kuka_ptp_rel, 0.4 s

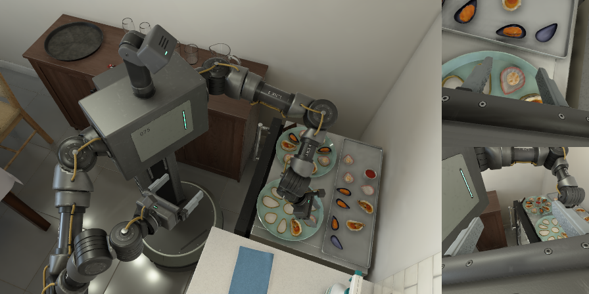R joints 62 37 -20 132 -63 34 -96, 350 -79 420, -28 93 -24, 93 33 17, 110. L joints 87 32 -115 101 -73 -46 15, 594 331 35, 53 34 -78, 54 -84 0, 69. Torso joints 838. Base. Camera 731 -246 1256, -42 34 -84, 62 78 0

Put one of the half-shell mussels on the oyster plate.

R: PTP_REL {A1 0.04, A2 -0.04, A3 -0.01, A4 0.03, A5 0.00, A6 -0.04, A7 0.06}
L: PTP_REL {A1 -0.21, A2 -1.37, A3 -1.91, A4 -16.65, A5 6.72, A6 8.15, A7 -5.90}
